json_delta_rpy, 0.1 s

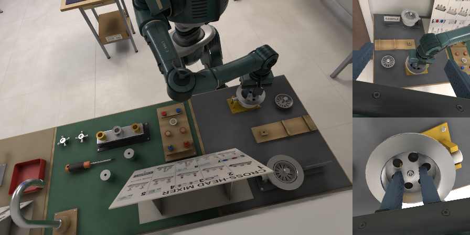R 411 -9 69, 1 -2 -100, -53 -85 1, 24. L 342 147 434, 64 -51 -58, -62 -78 1, 110. Base. Camera 663 -465 763, -44 18 -88, 55 83 -11

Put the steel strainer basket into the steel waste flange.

{"right": {"position": {"x": 0.1, "y": 0.3, "z": 5.3}}}
